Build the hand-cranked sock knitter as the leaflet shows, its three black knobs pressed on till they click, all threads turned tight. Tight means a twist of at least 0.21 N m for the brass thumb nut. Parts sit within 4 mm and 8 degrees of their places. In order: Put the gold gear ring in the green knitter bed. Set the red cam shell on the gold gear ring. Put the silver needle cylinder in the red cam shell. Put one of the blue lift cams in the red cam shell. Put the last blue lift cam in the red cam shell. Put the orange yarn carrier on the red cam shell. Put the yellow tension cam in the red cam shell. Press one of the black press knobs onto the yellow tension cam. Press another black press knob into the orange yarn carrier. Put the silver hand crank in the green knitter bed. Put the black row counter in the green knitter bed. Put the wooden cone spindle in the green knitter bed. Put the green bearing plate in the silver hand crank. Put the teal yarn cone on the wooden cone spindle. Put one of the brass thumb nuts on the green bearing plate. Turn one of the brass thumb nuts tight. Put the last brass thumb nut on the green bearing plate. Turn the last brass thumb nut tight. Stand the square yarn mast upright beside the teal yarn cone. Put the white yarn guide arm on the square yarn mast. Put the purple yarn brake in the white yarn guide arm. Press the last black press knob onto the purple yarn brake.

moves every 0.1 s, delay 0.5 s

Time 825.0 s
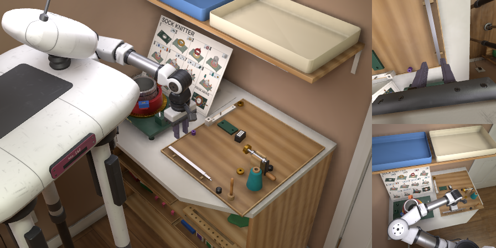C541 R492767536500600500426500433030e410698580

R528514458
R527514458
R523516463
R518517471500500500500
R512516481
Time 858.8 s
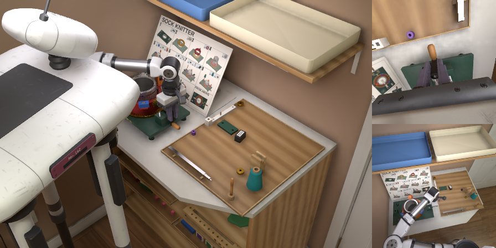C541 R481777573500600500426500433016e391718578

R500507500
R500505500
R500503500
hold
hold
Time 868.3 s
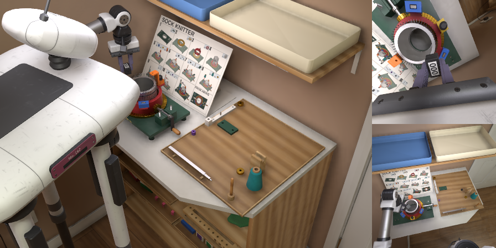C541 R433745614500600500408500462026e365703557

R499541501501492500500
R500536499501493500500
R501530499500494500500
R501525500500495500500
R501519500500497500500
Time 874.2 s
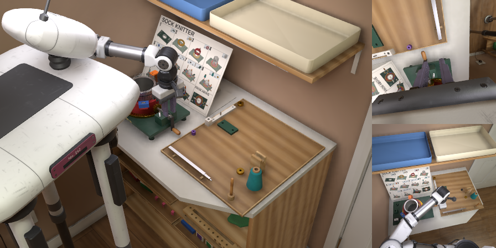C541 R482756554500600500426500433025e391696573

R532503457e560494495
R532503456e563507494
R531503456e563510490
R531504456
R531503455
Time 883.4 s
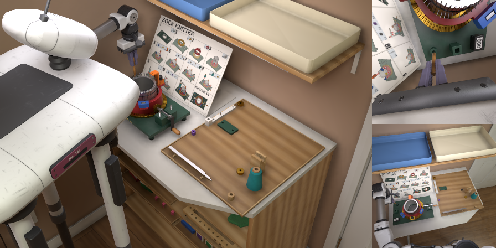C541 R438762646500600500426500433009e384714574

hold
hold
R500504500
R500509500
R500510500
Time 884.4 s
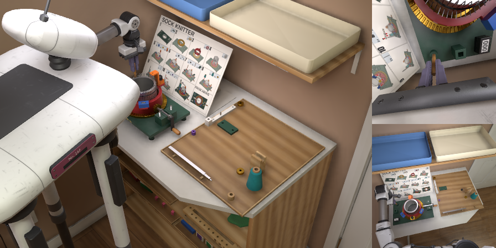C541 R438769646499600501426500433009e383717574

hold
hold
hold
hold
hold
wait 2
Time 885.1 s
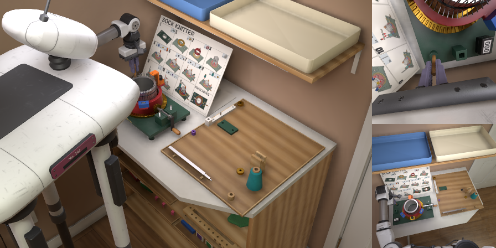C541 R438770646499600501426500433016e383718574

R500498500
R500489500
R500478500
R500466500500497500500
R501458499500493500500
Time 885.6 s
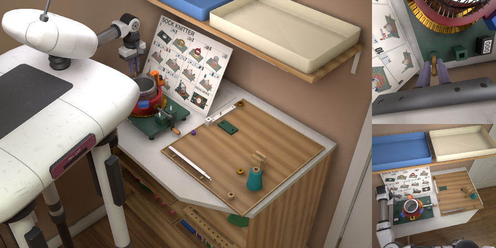C541 R438770646499600501426500433017e383718574

R506454493500489500500
R512457484500486500540
R522471472500485500540
R529488463499484500540
R533501458499484500540
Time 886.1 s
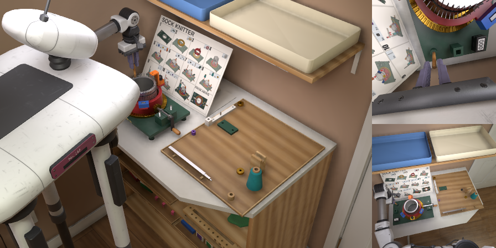C541 R438762646499600501427500431017e384714574

R534508458499485500540
R535510459500485500540
R536511460500485500527
R536511460499484500500
R537511461499484499500
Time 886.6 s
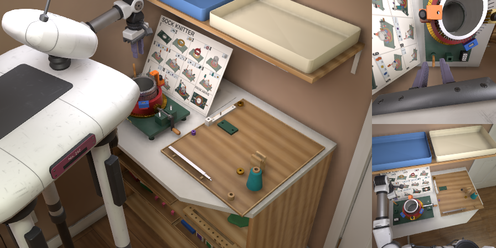C541 R447744635499600501446500416034e385704572

R538511462500485499500
R539511462500485500500
R539510464500484500500
R540510465500484500500
R541512467499485499500
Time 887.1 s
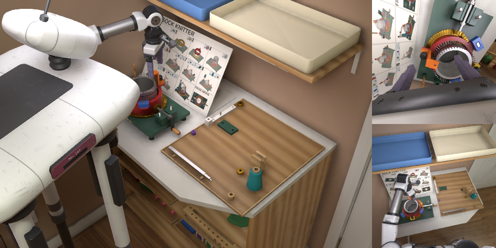C541 R466749614499600500472500404090e387702573

R543513468499485499500
R544513471500484500500
R546511472500484500500
R547509476500485499500
R549509479500485499500
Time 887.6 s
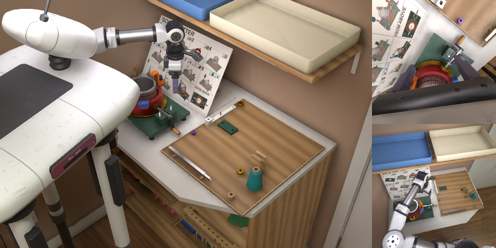C541 R487755595499600500500500400090e399699577

R549513484500485500500
R548519487500485500500
R541529493501485499500
R531537497501485499500
R517541500500487499500
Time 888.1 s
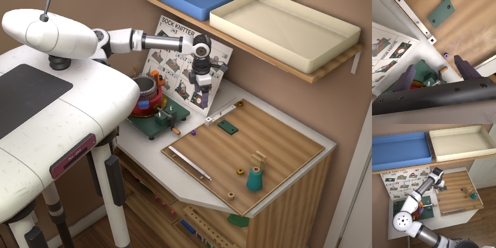C541 R512761581499600499528500404090e422698581

R507539500500489499500
R501531501500491500500
R500522500500494500500
R500512500
R499504500500499500500
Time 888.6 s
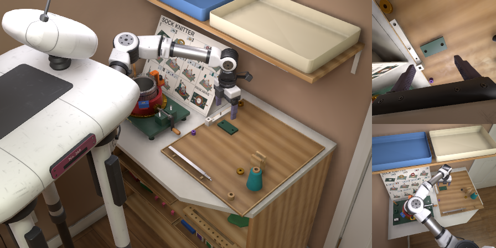C541 R534773576500600500553500415090e445703581

hold
hold
R500503503501499499500
R499507504
R499510503
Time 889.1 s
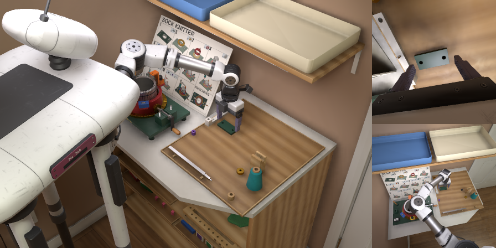C541 R536788576500600499564500423090e448710582

R500511501
R500510500
R500507500
hold
hold
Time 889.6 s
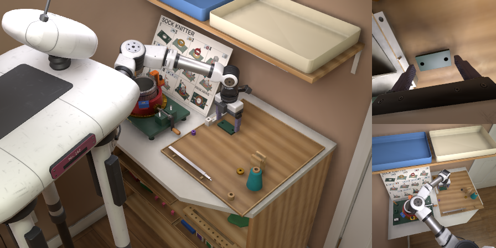C541 R536790577501600500565500424090e447710582

R500500500500500500460
R500500500500500500460
R500500500500500500460
hold
R500500500500500500490
R500500500500500500490
R500500500500500500490
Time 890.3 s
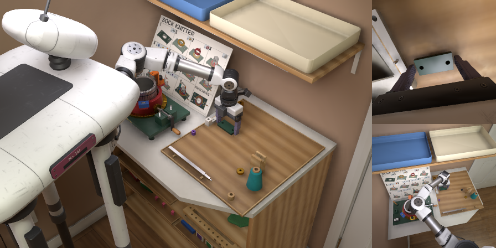C541 R536793577501600500565500424090e448712582

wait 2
R499492500500503500500
R498483501500507500500
R493473501500514500500
R486468501500520500500e482488502
R474468503500525500500
R464471504500528500500
R456476504500530500500
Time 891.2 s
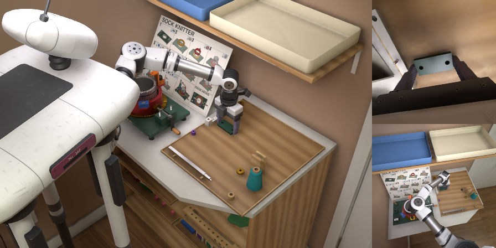C541 R535793577501600500564500423080e448712582

R453480504500530501500
R451483505499530501500
R451484505499531501500
R451484505500531500500
R452484504500530500500
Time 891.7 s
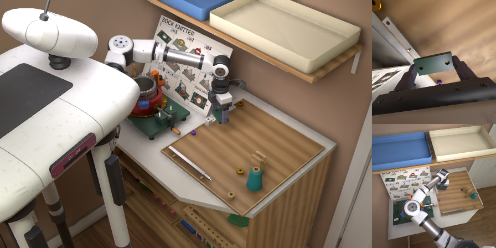C541 R525778578501600500531500405080e435705583

R455486504499528500500
R458488504499527501500
R462492504500524501500
R467496503500520501500
R475502502500517500500
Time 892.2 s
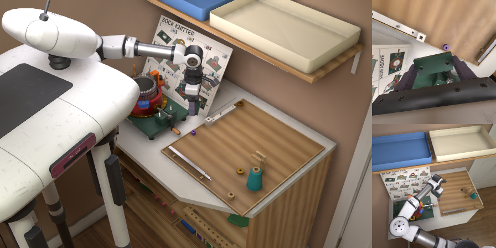C541 R500768580501600500476501403080e409702581

R482508502500514500500
R490511501500508500500
R497511500
R500507500
hold
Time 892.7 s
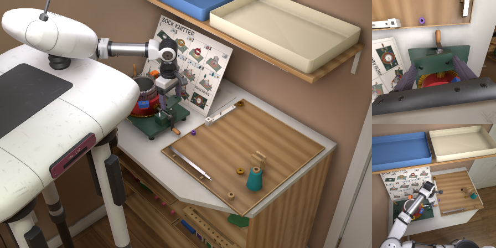C541 R479763581500600500435500424080e388704574

hold
hold
R501502500
R502506500
R502507500
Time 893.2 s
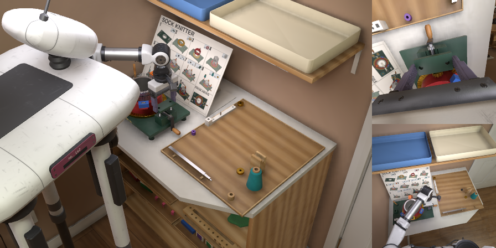C541 R474768581500600500426500433080e383708573

R500506500
R500506500
R500505500
R500503500
hold
hold
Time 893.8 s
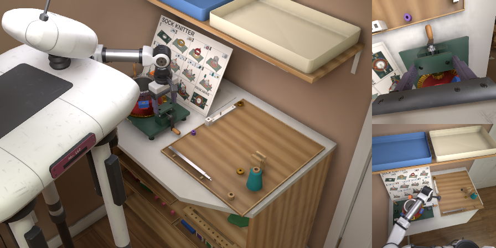C541 R474770581500600500426500433080e384708573

hold
R500504500
R500508500
R500508500
R500506500
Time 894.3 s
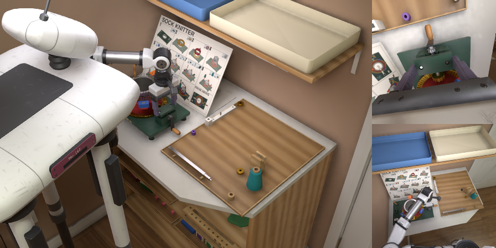C541 R474772581500600500426500433080e384710573

hold
hold
R500501500500500500510
R500501500500500500508
hold
hold
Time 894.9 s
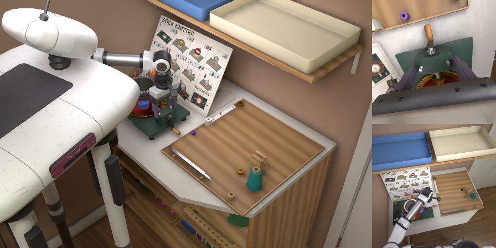C541 R474776581500600500426500433080e384711574

hold
hold
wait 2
R500496500
R500492500
R500489500
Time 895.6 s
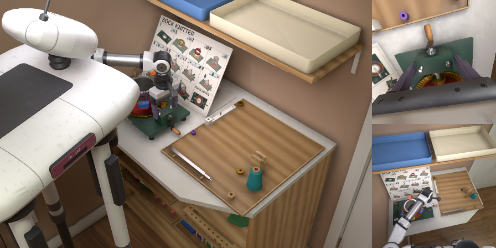C541 R474776581500600500426500433088e384711574

R500489500
R501488499
R503487497
R506486493
R510486489500500500470
R517487481
R525489474
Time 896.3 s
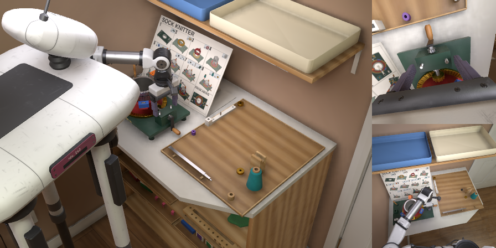C541 R474772581500600500426500433088e384709573

R531494466
R535499462
R537501460
R537502460
R537502460
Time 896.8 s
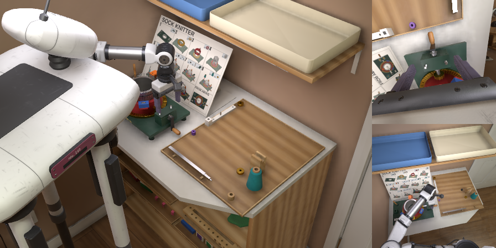C541 R479765576500600500426500433088e388705574

R537502460
R537502460
R537502460
R537502460
R537502460
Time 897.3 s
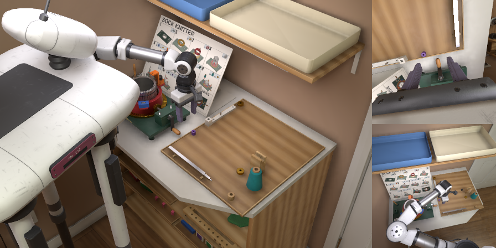C541 R497764557500600500426500433058e410700580

R537502460
R537502460
R538502460
R537502460
R536504460
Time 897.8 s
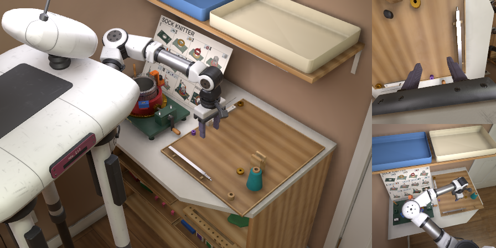C541 R518765537500600500426500433058e439697580

R535506462
R531511467
R524516474
R515519484
R508518492
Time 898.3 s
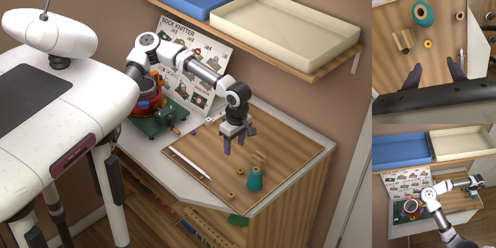C541 R538766516500600500426500433058e467697571

R503511497
hold
hold
hold
R501507500
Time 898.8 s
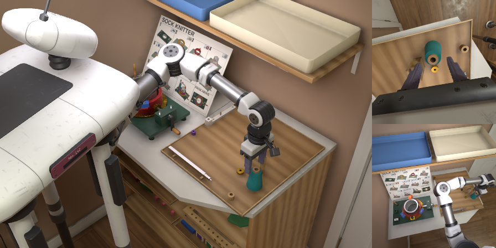C541 R553772501500600500426500433058e485702560

R501513499
R501513499
R500509500
R500505500
R500504500500500501500
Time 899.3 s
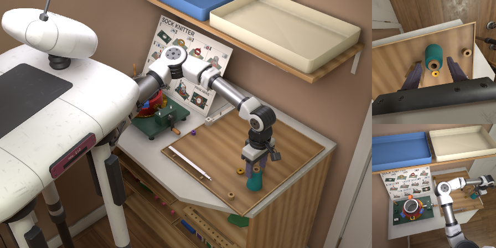C541 R553775500501600500426500433058e486703559

hold
hold
hold
R500500500500500500494
hold
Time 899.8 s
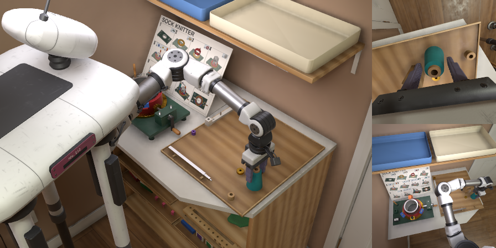C541 R554781500500600500426500433058e487706559

hold
hold
R500500500500500500494
hold
R500500500500500500494
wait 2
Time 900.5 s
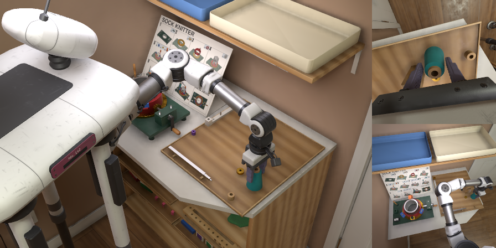C541 R554781500500600500426500433052e488706559

hold
R500500500500500500494
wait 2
R499490500
R497479502
R491470507
R483468514
R473471524
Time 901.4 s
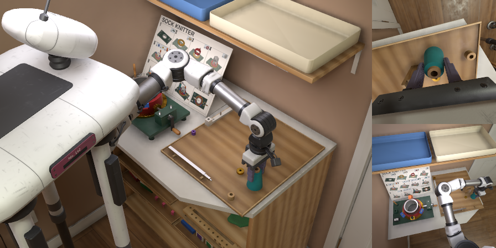C541 R554781500500600500426500433043e488706559

R467476532e460490526
R463482537e456506532
R462486540e454510531
R462488541e451504526
R463489542
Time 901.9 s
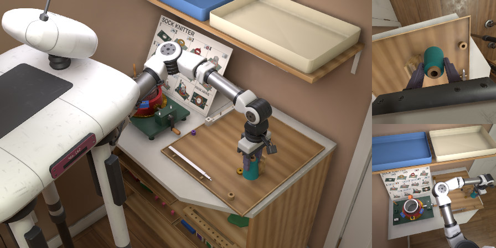C541 R548769504500600500426500433043e482700562

R464489542
R465489543
R465489543
R466489543
R467489544
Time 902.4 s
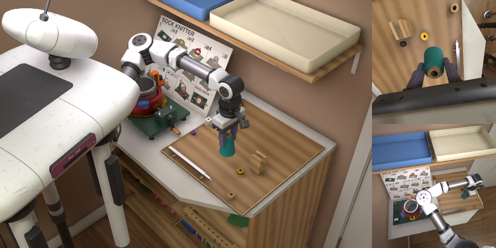C541 R528760523500600500426500433043e458700576

R467489544
R467489544e450498496
R467489544e453497493
R468488545
R469488545500500500500
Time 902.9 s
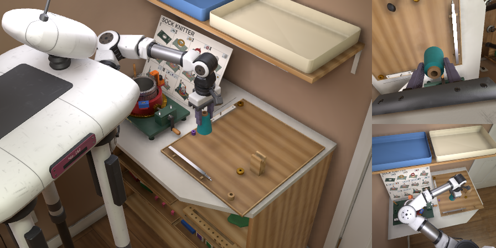C541 R510754545500600500426500433043e430701582

R469489545
R469489545
R470489546e474502491
R470488546e477494489
R470488546e480493489
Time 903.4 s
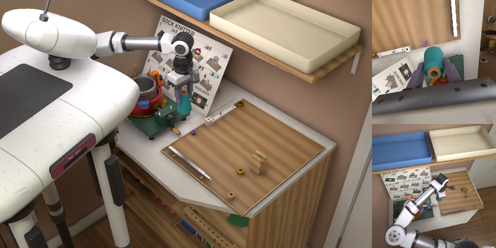C541 R491748569500600500426500433043e404701579

R470488546
R470489546e488493491
R470489546e491486490
R470488546e495488493
R471488546
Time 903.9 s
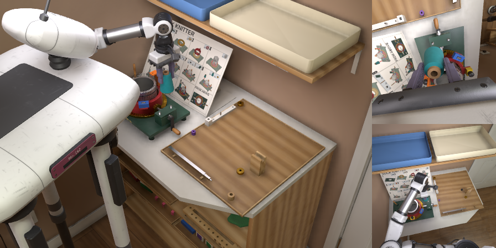C541 R474742592500600499426500433043e389703574

R472489547
R472490547
R473492545
R475496541
R479506535
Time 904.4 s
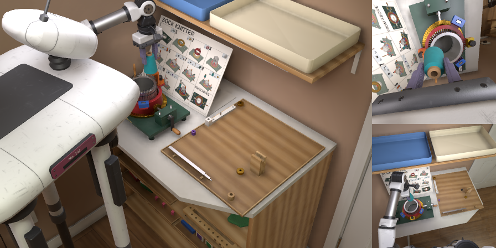C541 R458736616500600499426500433043e383699570

R484515528
R490521518
R496522509500500499500
R499519503
R500514501
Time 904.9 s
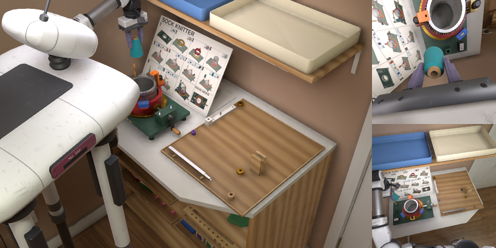C541 R442732639500600499426499433043e387699572

hold
R500502500
hold
hold
R500506500501500501500
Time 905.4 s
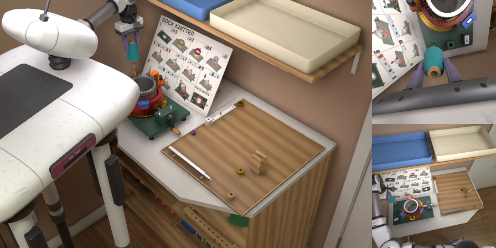C541 R438742646500600499426500433043e388704574

R499511500
R499511500
R500508500
R500506500
R500506500
hold
